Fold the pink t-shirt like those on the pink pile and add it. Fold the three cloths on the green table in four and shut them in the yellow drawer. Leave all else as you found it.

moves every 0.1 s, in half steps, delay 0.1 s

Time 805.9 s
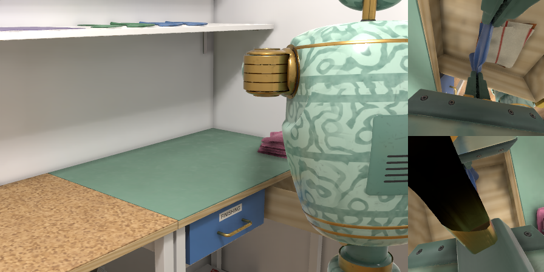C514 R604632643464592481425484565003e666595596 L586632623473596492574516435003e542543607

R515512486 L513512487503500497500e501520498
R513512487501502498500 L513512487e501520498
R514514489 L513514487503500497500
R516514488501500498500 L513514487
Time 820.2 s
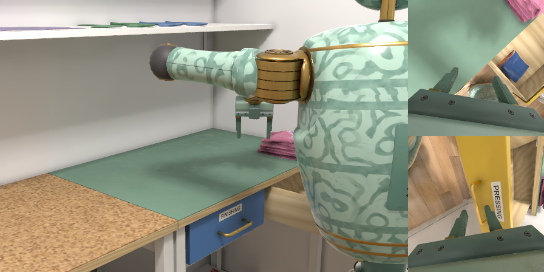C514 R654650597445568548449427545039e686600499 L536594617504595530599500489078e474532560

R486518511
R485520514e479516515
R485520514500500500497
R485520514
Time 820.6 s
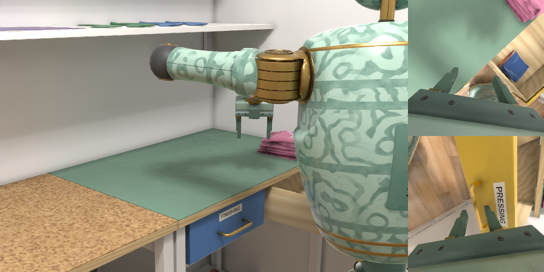C514 R651654600445568548449427545038e683602501 L536594617504595530599500489078e474532560

R487520513
R488514511
R491510506
R497506503
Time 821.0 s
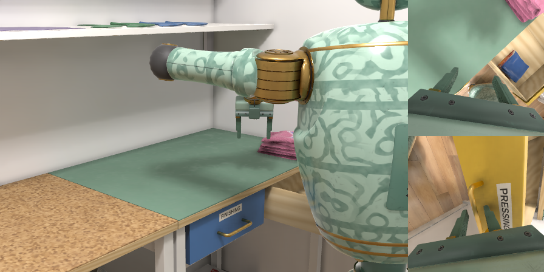C514 R648658603445568548449427545036e680605505 L536594617504595530599500489078e474532560

hold
hold
R500498500500500500464
hold
hold
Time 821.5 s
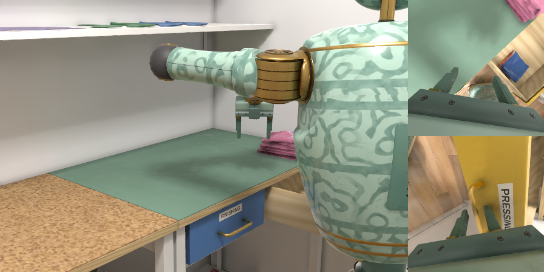C514 R648658603445568548449427545034e680605505 L536594617504595530599500489078e474532560

hold
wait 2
R498502500
R493502506
R483502514
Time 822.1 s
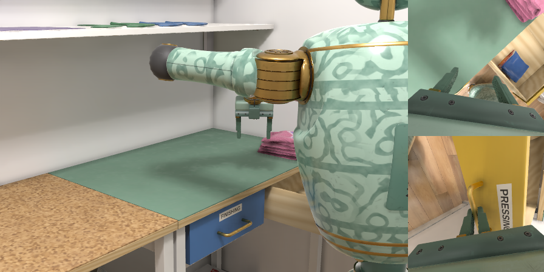C514 R648658603445568548448427544010e680605506 L536594617504595530599500489078e474532560

R471502525
R461502534
R459502534
R461502534
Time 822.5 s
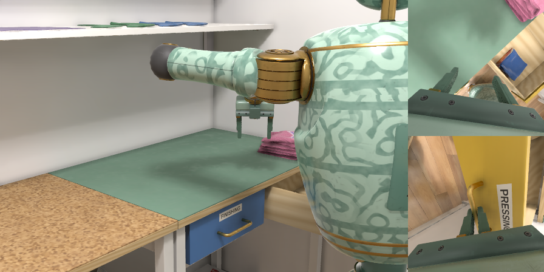C514 R644658607446569548448427545010e677607510 L536594617504595530599500489078e474532560

R461502534
R461502534
R461502534
R463502534
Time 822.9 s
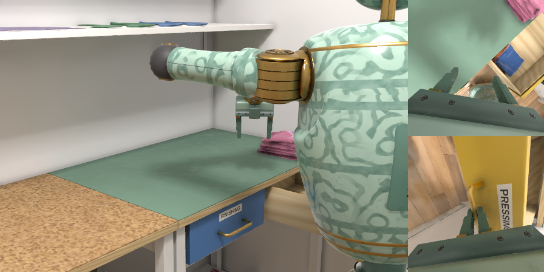C514 R637658613446569548447428545010e673609516 L536594617504595530599500489078e474532560

R461502534
R461502534
R461502534
R461502534
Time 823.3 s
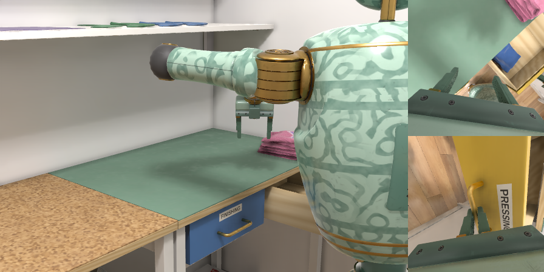C514 R630658619446569548448428545010e669611522 L536594617504595530599500489078e474532560

R463502534
R463502534
R463502534
R461502534
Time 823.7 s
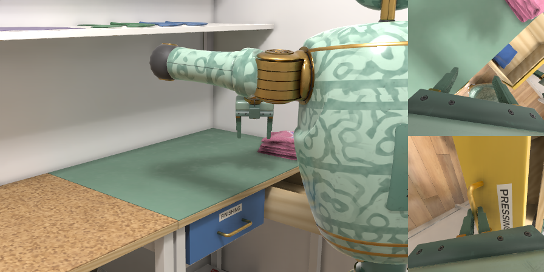C514 R624658624446569548448427545010e665612528 L536594617504595530599500489078e474532560

R461502534
R461502534
R463502534
R463502534
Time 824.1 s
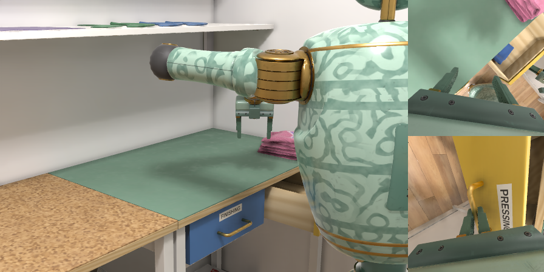C514 R617658630446569548448427545010e661613534 L536594617504595530599500489078e474532560

R463502534
R461502534
R461502534
R461502534
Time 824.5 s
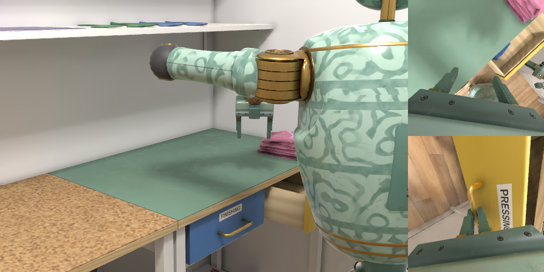C514 R611658636446569548448427545010e656612540 L536594617504595531599500489078e474532560

R463502534
R463502534
R463502534
R463502534
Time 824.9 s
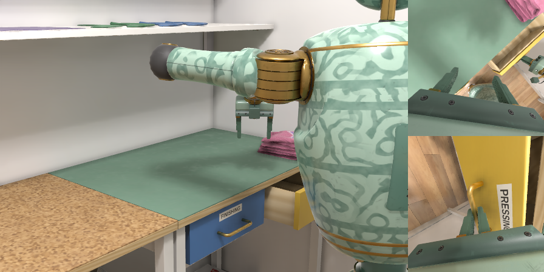C514 R605658641445569548448427545010e653611545 L536594617504595531599500489078e474532560

R463502534
R463502534500500502500
R463502534
R463502534
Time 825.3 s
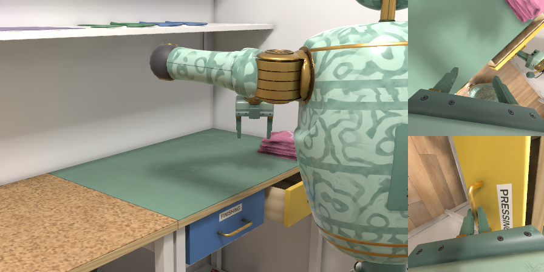C514 R597658648445568548448427544010e647609553 L536594617504595531599500489078e474532560

R464502531
R468502528
R473502525
R479502517
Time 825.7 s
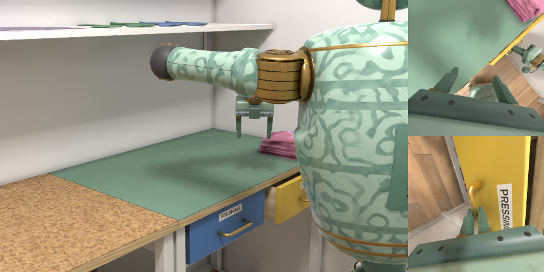C514 R591658653445568548448427544010e644606559 L536594617504595530599500489078e474532560

hold
R492502508
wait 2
R492502508
R488502511
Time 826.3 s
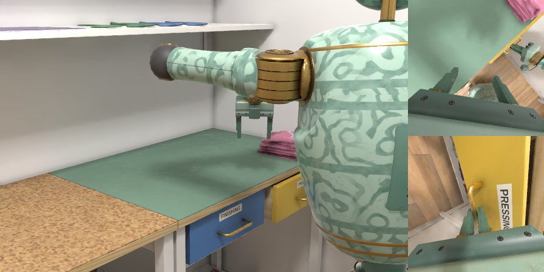C514 R590658654445568548448427544010e643606560 L536594617504595530599500489078e474532560

R485502514
R485502514
R485502514
R485502514
